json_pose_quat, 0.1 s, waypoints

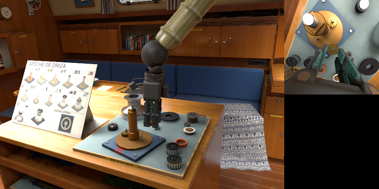R 792 -135 91, 6 2 -100, 26 -96 0, 32. Base. Camera 446 522 435, 48 -82 -32, -87 -49 -5
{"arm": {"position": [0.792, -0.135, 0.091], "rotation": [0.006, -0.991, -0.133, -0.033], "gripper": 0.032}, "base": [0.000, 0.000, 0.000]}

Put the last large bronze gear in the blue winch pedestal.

{"arm": {"position": [0.783, -0.089, 0.106], "rotation": [0.003, -0.998, -0.055, -0.031], "gripper": 0.025}}
